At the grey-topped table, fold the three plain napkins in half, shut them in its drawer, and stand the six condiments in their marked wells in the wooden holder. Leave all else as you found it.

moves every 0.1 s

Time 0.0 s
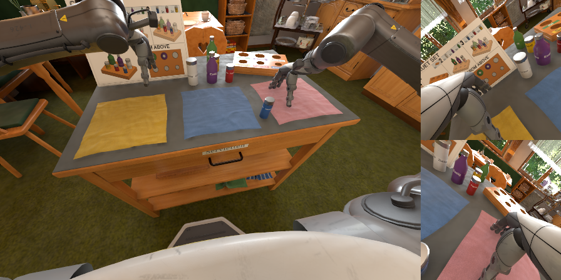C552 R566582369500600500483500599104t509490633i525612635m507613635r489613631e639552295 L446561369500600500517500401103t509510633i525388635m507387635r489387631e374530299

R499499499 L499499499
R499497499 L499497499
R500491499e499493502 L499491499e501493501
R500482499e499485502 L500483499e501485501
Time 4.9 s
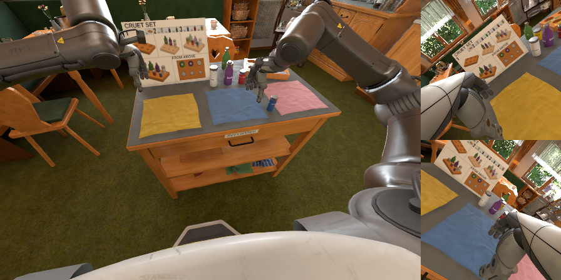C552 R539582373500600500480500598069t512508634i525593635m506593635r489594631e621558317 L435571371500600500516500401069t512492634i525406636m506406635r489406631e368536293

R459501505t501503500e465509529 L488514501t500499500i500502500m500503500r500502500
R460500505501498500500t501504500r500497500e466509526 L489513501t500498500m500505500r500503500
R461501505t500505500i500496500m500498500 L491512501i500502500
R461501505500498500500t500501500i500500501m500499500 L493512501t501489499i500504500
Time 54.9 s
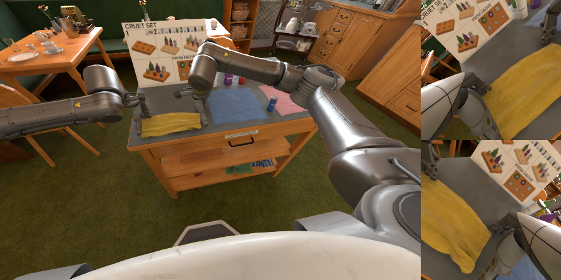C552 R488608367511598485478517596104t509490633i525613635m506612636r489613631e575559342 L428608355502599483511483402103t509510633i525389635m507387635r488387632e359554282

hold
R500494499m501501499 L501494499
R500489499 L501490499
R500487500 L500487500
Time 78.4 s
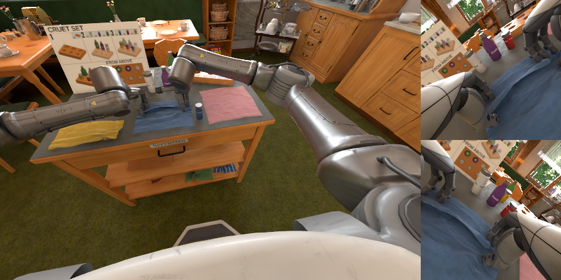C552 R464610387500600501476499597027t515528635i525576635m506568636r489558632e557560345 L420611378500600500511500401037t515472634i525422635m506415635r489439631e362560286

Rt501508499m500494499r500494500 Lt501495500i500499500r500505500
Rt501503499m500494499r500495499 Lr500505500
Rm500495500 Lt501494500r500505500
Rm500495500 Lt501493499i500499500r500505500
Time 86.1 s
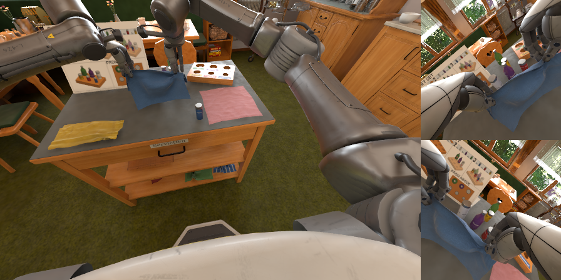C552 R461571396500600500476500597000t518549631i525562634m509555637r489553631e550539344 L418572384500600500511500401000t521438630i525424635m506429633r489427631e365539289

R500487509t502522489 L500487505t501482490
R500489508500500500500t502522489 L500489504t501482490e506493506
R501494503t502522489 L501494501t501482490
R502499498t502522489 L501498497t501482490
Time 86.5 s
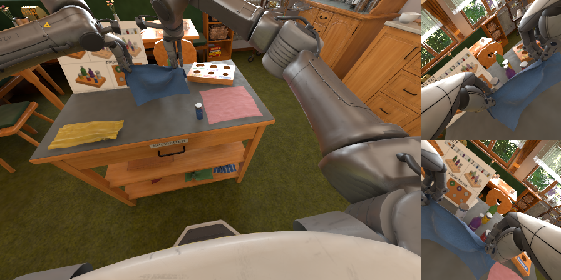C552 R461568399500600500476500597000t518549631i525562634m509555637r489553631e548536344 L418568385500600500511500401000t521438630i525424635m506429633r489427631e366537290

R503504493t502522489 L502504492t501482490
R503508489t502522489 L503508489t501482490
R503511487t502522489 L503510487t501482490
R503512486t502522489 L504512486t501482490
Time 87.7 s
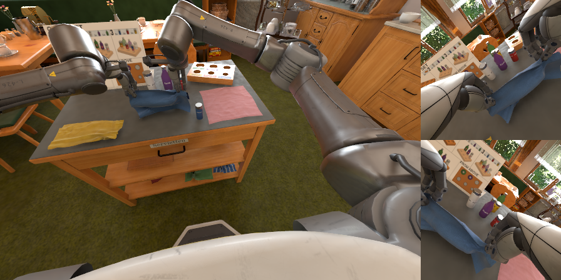C552 R464586382500600500476500597000t518549631i525562634m509555637r489553631e557546345 L421586368500600500511500401000t521438630i525424635m506429633r489427631e359545281

R504516483t502522489 L504516483499500500500t501482490
R504516482499500500500t502522489 L504516482t501482490e495505493
R504516482498500499500t502522489 L504516482499500500500t501482490
R504516482t502522489 L504515482498500500500t501482490
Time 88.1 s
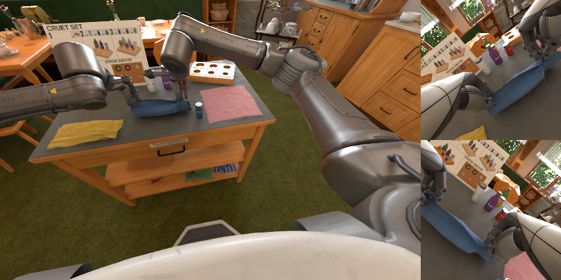C552 R466592375501600499476501597000t518549631i525562634m509555637r489553631e559549345 L422592361500600499511499401000t521438630i525424635m506429633r489427631e356546278

R504515483498500500500t502522489 L504515482t501482490
R504514483498500500500t502522489 L504514483498500500500t501482490
R504513482t502522489 L504514483498500500500t501482490
R504514482498500499500t502522489 L504513482498500500500t501482490
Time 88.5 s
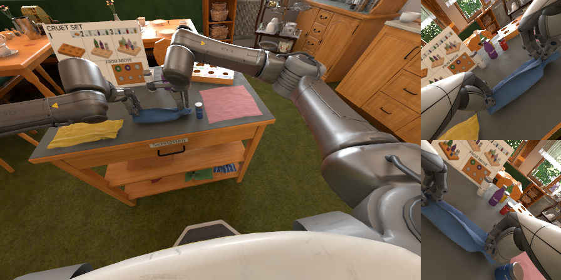C552 R467599368501600497476503597000t518549631i525562634m509555637r489553631e560553345 L423599354500600496511496401000t521438630i525424635m506429633r489427631e355549275

R504514482497500499500t502522489 L504513482497500500500t501482490
R504513482497500499500t502522489 L504512482497500500500t501482490
R504511482497500499500t502522489 L504511483497500500500t501482490
R503510483497500500500t502522489 L504510483497500500500t501482490
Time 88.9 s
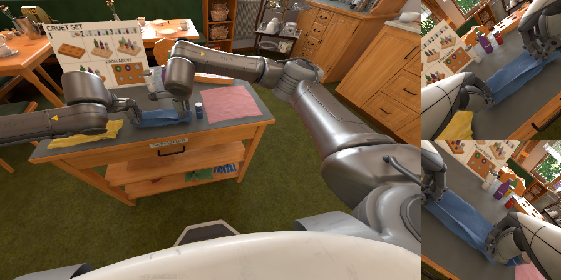C552 R468604361502600493476508597000t518549631i525562634m509555637r489553631e561556344 L424604347500600492511492401000t521438630i525424635m506429633r489427631e354551273

R503509484t502522489 L504508484t501482490
R504508486498500499500t502522489e502509499 L503507486498500500500t501482490
R504505487t502522489e501508499 L503506487t501482490
R503504487t502522489 L503504488t501482490
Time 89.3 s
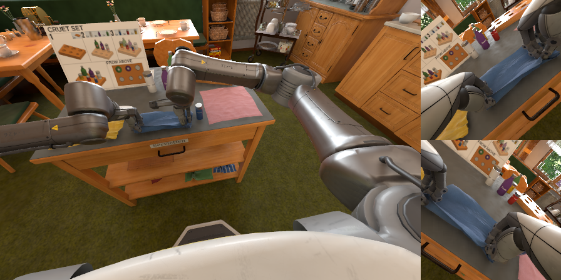C552 R469608355503600491476510597000t518549631i525562634m509555637r489553631e561560344 L425608342501600490511490401000t521438630i525424635m506429633r489427631e353553271

R502504490499500500500t502522489 L503503490499500500500t501482490
Rt502522489 Lt501482490
R501500498t502522489 Lt501482490
Rt502522489 Lt501482490
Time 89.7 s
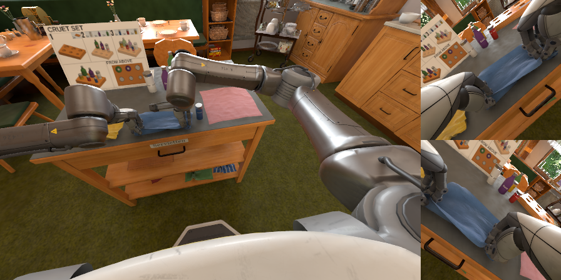C552 R469609353503599490476511596000t518549631i525562634m509555637r489553631e561560344 L426609340501599489511489401000t521437630i525424635m506429633r489427631e353554271

Rt502522489 L501499499t501482490
Rt502522489 Lt501482490
Rt502521490m497488494 Lt501482490i498518495
Rt499507498i499500501m498499499r500512504 Lt498499499i499508500m500493502r500492502
Rt494472506i502523505m500529503r500534505 L501498499t492538508i500484504m500475504r500477503
R501498499t491446503i500543502m500550500r500554500 Lt489566504i500466500m500467502r500471501
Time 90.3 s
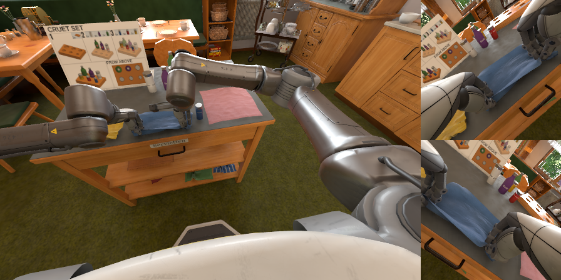C552 R469609353503599490476511596003t518546633i525568637m507562638r488568635e561560344 L426609340501599489511489401009t519446633i525423638m506419636r489417634e353554271

R501498499499500500500t491446500i500540499m499552497 L501497499499500500500t490559501m500474501r500472498
R501498499t495467495i498533494m498539494 L501496499t494538495i500480496m500482498r500482498
R502497499498500500500t498487497i500514497m498525494r500509497 L500496499499500500500r500490498
R503494497498500500500i500504499m499510497 L500495499498500500500
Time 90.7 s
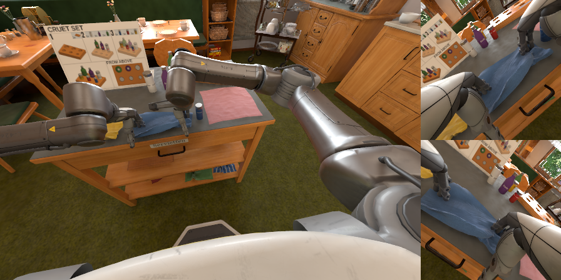C552 R469608353503599488476512596104t509491633i524615634m506617634r488610632e561560344 L426608340501599488511488401103t509508634i525388635m506389635r489388632e353553271

R504492496498500500500i501497501m500497501 L500493498498500499500
R504492496498500499500m501492503 L500493498498500500500
R504493496498500499500 L500494497498500500500t500501500
R503495497498500500500 L500495498498500500500
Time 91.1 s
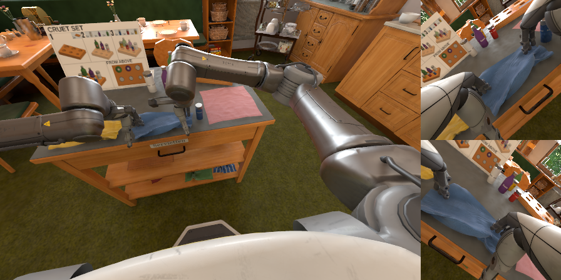C552 R471605352504599485476515596104t509490633i525612635m506614635r488613631e562558344 L425606339501599485511485402103t509510633i525387635m506387635r489387631e353551271

R503496497498500500500 L500495498498500500500
R503496498498500499500 L501495499498500500500
R503496498498500499500 L501496498498500500500
R503496498498500500500 L501496498498500500500
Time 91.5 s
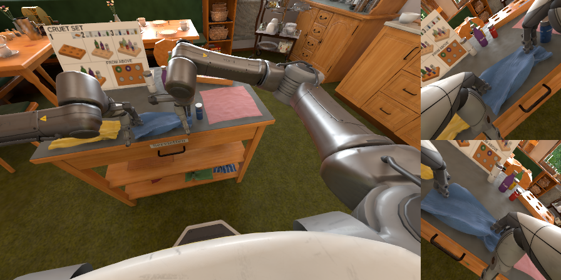C552 R471604351505598483476518595104t509490633i525612635m506613635r488613631e562558344 L425604338502598482511482402103t509510633i525387635m506387635r489387631e353549271

R503496497498500500500 L500497497498500500500
L501497498
R502498498499500500500 L501497498498500500500
R501498499499500500500
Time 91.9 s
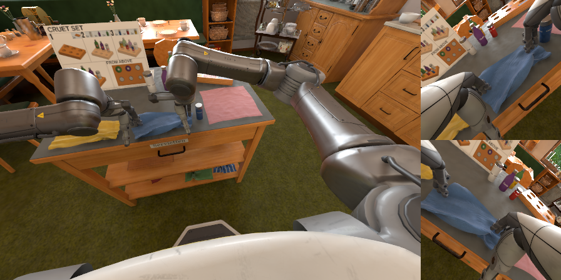C552 R472603350505598481476520595104t509490633i525612635m506613635r488613631e562557344 L425603338502598480511480403103t509510633i525387635m506387635r489387631e353548271

hold
R501499499 L501499499
hold
hold
R501498501 L501502499
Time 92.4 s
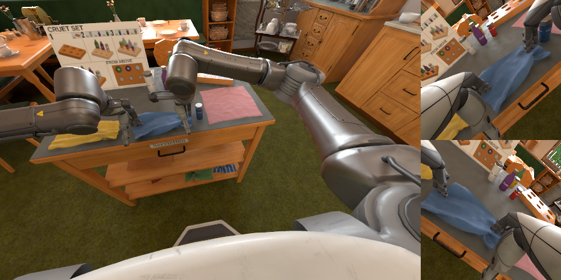C552 R472603350505598480476521595104t509490633i525612635m506613635r488613631e562557344 L425603338502598479511479403103t509510633i525387635m506387635r489387631e353548271

R500496503 L500506498
R499495504 L500507498
R499495504 L500506498
R500495504 L501505498
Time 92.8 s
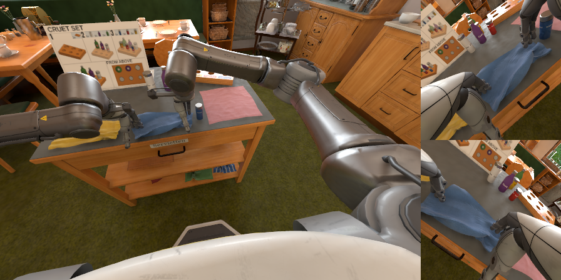C552 R472602352505598480476521595104t509490633i525612635m506613635r488613631e562556344 L424606337502598479511479403103t509510633i525387635m506387635r489387631e353549271

R500495505 L501504499
R500495505 L501502499
R499495504 L501501499
R499495504
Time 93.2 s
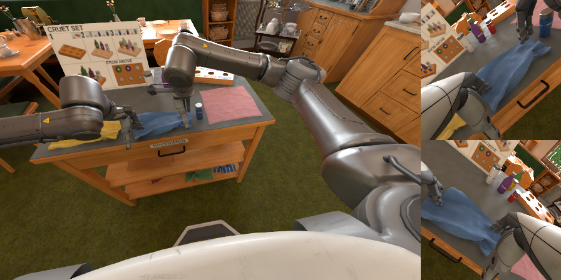C552 R471600354505598480476521595104t509490633i525612635m506613635r488613631e561555345 L424607337502598479511479403103t509510633i525387635m506388635r489387631e352550271

R499495504 L501500499
R500495504
R500495504 L500500500m501500501
L500500501
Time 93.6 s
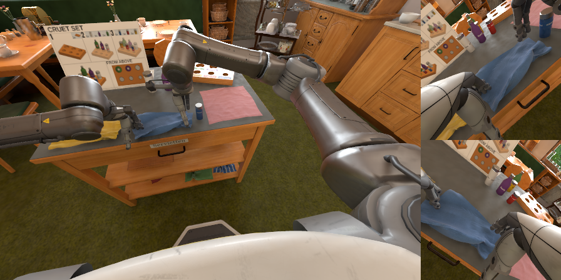C552 R470598356505598480476521595104t509490633i525612635m506613635r488613631e561554345 L424607337502598479511479403103t509510633i525387635m507388635r489387631e352551271

hold
L501500502m500498500
L501500503
L500500505m500497500
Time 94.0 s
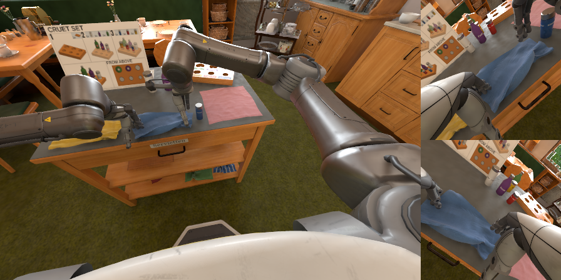C552 R470598356505598480476521595104t509490633i525612635m506613635r488613631e561554345 L424607338502598479511479403103t509510633i525387635m507390636r489387631e353551271

L500500505m500496500
L500500506
L500500507m500495499
L500500508
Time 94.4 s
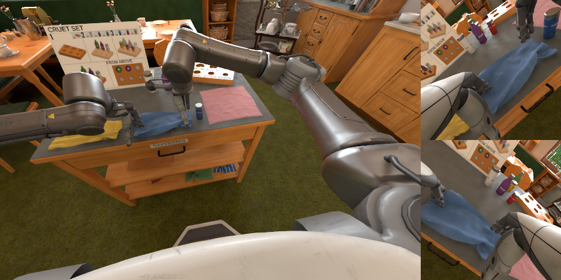C552 R470598356505598480476521595104t509490633i525612635m506613635r488613631e561554345 L424607341502598479511479403103t509510633i525387635m507389635r489387631e353551273

L500500508m500495499
R501499500 L500500509m499496500
L499500510
L499500511m500496500e504499507
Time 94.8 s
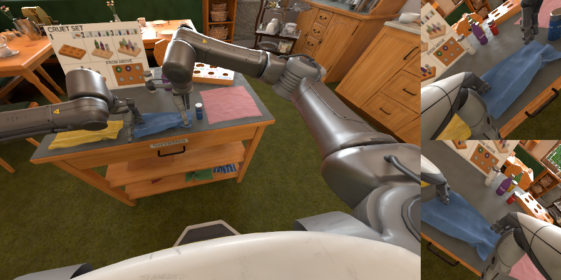C552 R470598356505598480476521595104t509490633i525612635m506613635r488613631e561554345 L423607345502598479511479403103t509510633i525387635m506388635r489387631e354551274

Re500503500 L499500511
L499500512
L499501512
L499500514
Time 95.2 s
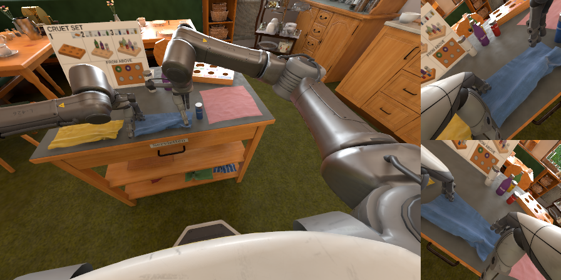C552 R470598356505598480476521595104t509490633i525612635m506613635r488613631e561554345 L423607350502598479511479403103t509510633i525387635m507387635r489387631e356551277

L500500514e506499510
L499500515
L499500514
L500500509
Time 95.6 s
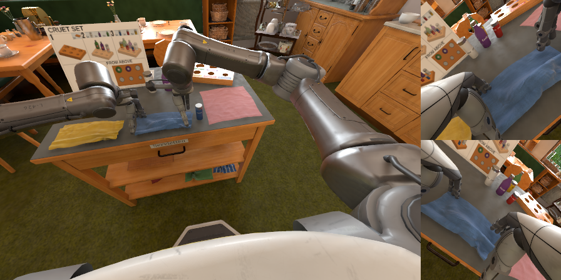C552 R470598356505598480476521595104t509490633i525612635m506613635r488613631e561554345 L422608356502598479511479403103t509510633i525387635m507387635r489387631e357552280

Lm500497500
hold
Lm500498500
R501498500t500503501i500497501m500498500r500498500 Lt500497501i500502501m500500499r500501500
R501490502501500500500t501507501i500493501m500495500r500494500 L500495500t501493501i500505501m500505500r500505500
R501480505502499501500t502510501i500490501m500492500r500491500 L501489500t502490500i500508500m500509500r500508500
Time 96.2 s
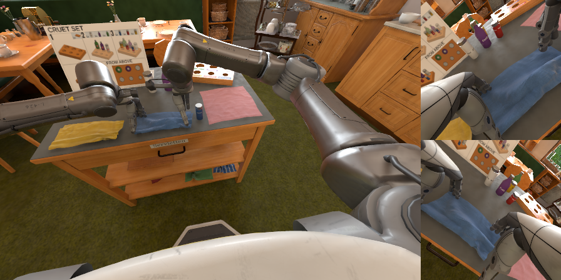C552 R470597357505598480476520595100t509493634i525608636m506611635r488610631e561554345 L422607356502598479511479403101t509507634i525390636m507388635r489389631e358552280

R502475507503499501500t502510500i500490500m500490500r500490500 L502480502501500500500t502490500i500509500m500511501r500510500
R504476508504499501500t502509500i500491500m500489500r500490500 L504474505502500500500t502491500i500509500m500511500r500510500
R505481510504499501500t501509500i500491499m500489500r500490500 L506470511503500500500t502491500i500510500m500511500r500510500
R506486511503499501500t502510500i500491500m500490500r500490500 L509469515504499501500t502490500i500510500m500511500r500510500
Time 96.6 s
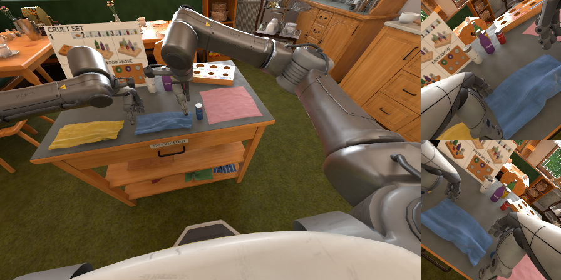C552 R471588361504599485474515595074t511506634i525595636m506597635r489597631e562548345 L423598359502598482511481402075t511494634i525403636m506403635r489402631e359548282

R510491513503500501500t500501500i500502500m500499500r500495500e509501499 L512472517505499501500t499500500i500499500m500501500r500505500
R514495515503500501500t500507500i499497500m500498500r500495500 L514476517505499501500t500492500i499503500m500502500r500506500
R521497518503499501500t500499500i500500499r500499500 L518483517505499500500t500501500i500501500r500501500
R528497521t500502500i500497500m500495500r500497500 L522488516504499500500t501497500i500504500m500505500r500503500
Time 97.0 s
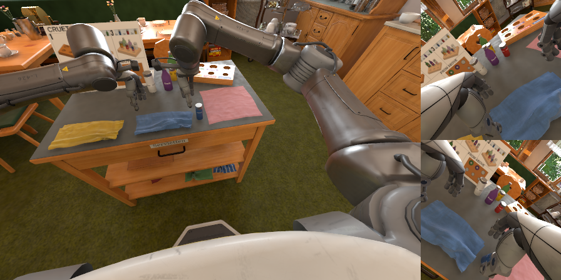C552 R476585367503599489474511596063t512512634i525591635m506593635r489590631e568547344 L428588367502599488512488402063t512487634i525408636m506407635r489410631e363545288

R535497524503500501500m500499500 L529492517503500501500t500499500i500504500m500505500r500502500e521500525
R539497526503500501500t501513499i500493500m500497500 L535493518503500501500e527499529
R543498526t500499500i500499500m500499500 L541494519503499501500t500495500e530501531
R545498526502499500500t500500499i500499500 L544495519503499500500t501484498i500508499m500505499e533503531
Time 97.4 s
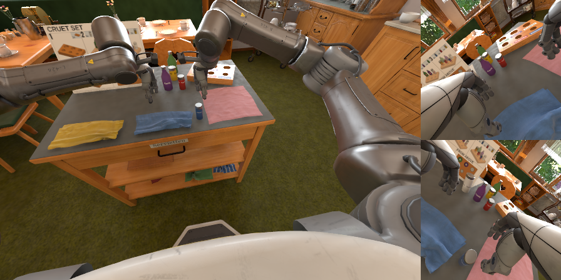C552 R491585378502600492473508596054t513518634i525587636m506589635r489588631e582548341 L441586375501600492513492401058t513486634i525411636m506412635r489411631e373544299

R546498526503500501500t499496500m500498500 L546495518503500500500t500499500i500501500m500501500e536500530
R546499524503500501500 L546497516503500500500t499505500m500499500
R545498522 L545496515
R542498520502500500500 L544498513502499500500
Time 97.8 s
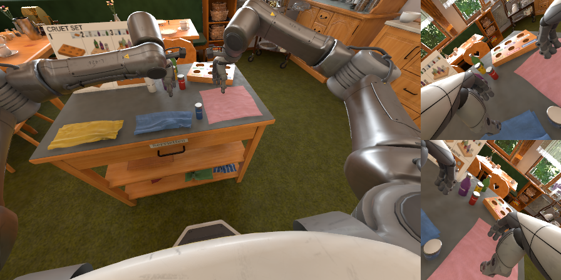C552 R510584388501600495472505596058t513514634i525588636m506588636r489588631e596548335 L460584382501600495514495401056t513485634i525413636m506413635r489411631e388544310

R541500517502500500500 L543500511502499500500
R541502516502499500500 L543500510503500500500
R542504515502499501500 L544501509503500500500
R543506515 L545503509502499500500e542501516
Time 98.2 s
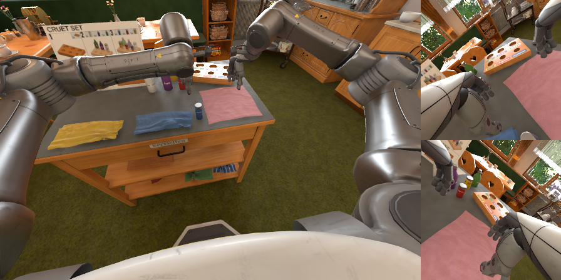C552 R527585396501600498472502596058t513514634i525588636m506588636r489588631e608549328 L478584387500600497514497401057t513486634i525412636m506412635r489411631e404545318

R542508513502499500500 L543505509502499500500e543501514
R538509512 L539505508e538503511
R529510509e512509490 L530506505502500500500e530504507
R520510506501500500500e508512493 L521507503
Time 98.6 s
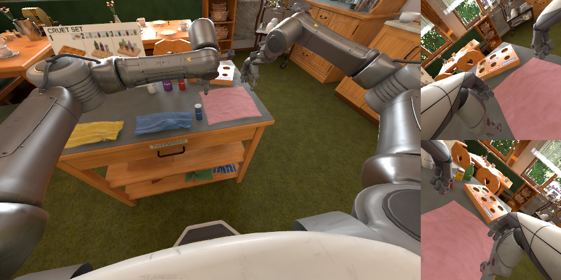C552 R542590402500600499471501596058t513514634i525588636m506588636r489588631e615551322 L494587391500600499515499401057t513486634i525412636m506412635r489411631e418545323

R511511503e503511497 L512509501
R505511501 L507509500
R502514499 L503515499
R501516499 L502518500
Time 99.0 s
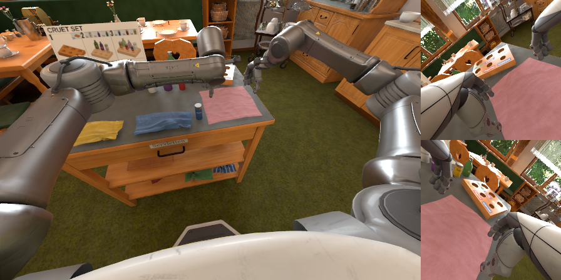C552 R546595403500600500470500596058t513514634i525588636m506588636r489588631e617554321 L498592392500600500515500401057t513486634i525412636m506412635r489411631e422548324

R501518500 L502521499
R501520500 L501524499
R500521499 L500526499
R500520499 L500527499
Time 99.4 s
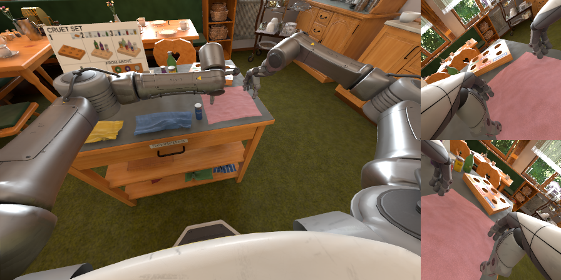C552 R546603403500600500470500596058t513514634i525588636m506588636r489588631e618558320 L499602392500600499515500401057t513486634i525412636m506412635r489411631e423554324

R499514498 L500517499501500500500
hold
L499499498
hold
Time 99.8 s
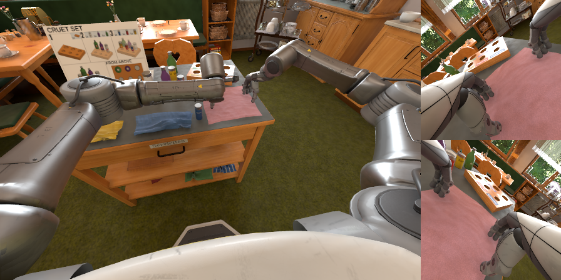C552 R546607403500600500470500596058t513514634i525588636m506588636r489588631e618559320 L499607392499600500515500401057t513486634i525412636m506412635r489411631e423557323

hold
hold
L499499499
R498498499 L498499499
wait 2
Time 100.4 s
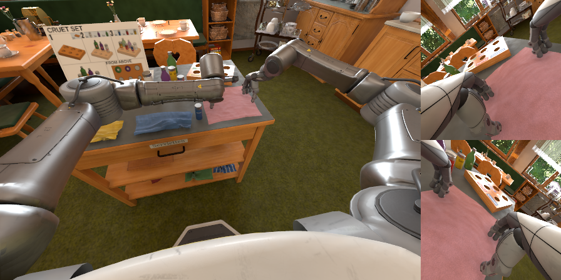C552 R546607403500600500470500596058t513514634i525588636m506588636r489588631e618559320 L499607392500600500516500401057t513486634i525412636m506412635r489411631e423557323

hold
R499501499 L499501499
R498503499501500501500 L498503498
R498504499 L498505498
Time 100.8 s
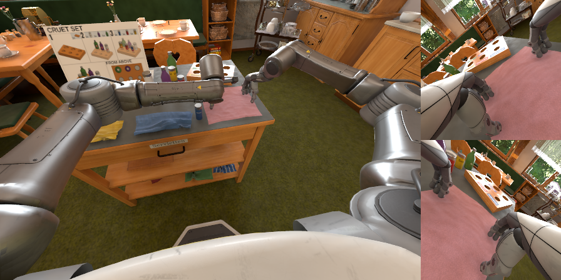C552 R546608403499600500471499596058t513514634i525588636m506588636r489588631e618560320 L498608392499600500515500401057t513486634i525412636m506412635r489411631e423558323

R498504498 L498504499
R498504498 L498504499
R498504498 L498504499
R498504499 L498504498
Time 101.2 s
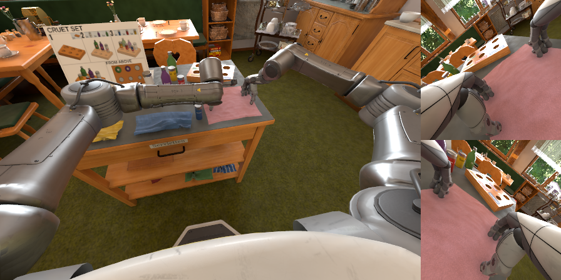C552 R545610403499600501471499596058t513514634i525588636m506588636r489588631e618561319 L498610392499600500515500401057t513486634i525412636m506412635r489411631e422559323

R498503499 L498503498
R499502499 L499502499
L499501499
hold
R499501499
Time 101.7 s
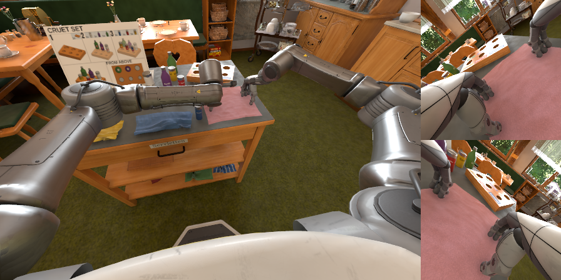C552 R545611403499600501470499596058t513514634i525588636m506587635r489588631e617561320 L498611392500600501515501401057t513486634i525412636m506412635r489412631e422560323

Rt500502500i500498500m500498500r500498500 Lt500498500i500502500m500502500r500502500
Rt501505500i500495500m500495500r500495500 Lt501495500i500505500m500505500r500505500
Lr500505500
Ri500495500m500495500r500495500 Lt501495500i500505500m500505500r500505500
Rt501505500i500494500m500495500r500495500 Lt501496500i500505500m500505500r500505500
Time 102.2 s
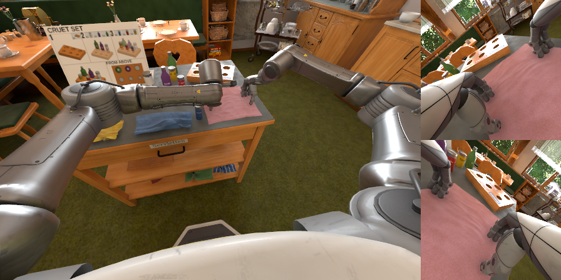C552 R545611403499600501470499596052t513515634i525584636m506583635r489582631e617561320 L498611392500600501515501401049t513481634i525414636m506418635r489418631e422560323

Rm500495500r500495500 Li500505500m500505500r500505500
Rt501505500i500494500m500495500r500495500 Lt501496500i500506500m500505500r500505500
Rt501505500i500493500m500495500r500495500 Lm500505500r500505500
Rt501505500i500493499m500495500r500496500 Lt501496500i499501499m500505500r500505500
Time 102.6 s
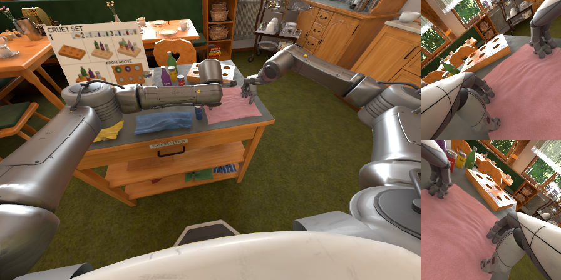C552 R545611403499600501471499596044t513519634i525581636m506576635r489575631e617561320 L498611392500600501516501401042t514478634i525414636m506425635r489424631e422560323

Rt501505500i500497499m500495500r500496500 Lt501496500m500505500r500505500
Rt501506500m500495500r500496500 Lm500505500r500505500
Rt501506500m500495500r500496500 Lt501496500m500505500r500505500
Rt501506500m500495500r500496500 Lm500505500r500505500
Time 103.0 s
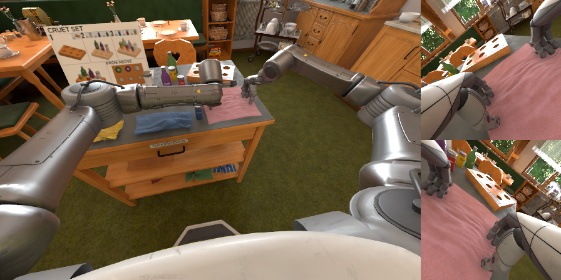C552 R545611403499600500470499596037t514521635i525578635m506570635r489570631e617561320 L498611392500600500515500401037t514475634i524415635m506429635r489431631e422560323

Rt501507500m500495500r500496500 Lt501495500m500505500r500505500
Rt501503500m500495500r500496500 Lm500506500r500505500
Rm500495500r500496500 Lt501496500m500501499r500505500
Rm500495500r500496500 Lt501496500m500500499r500505500
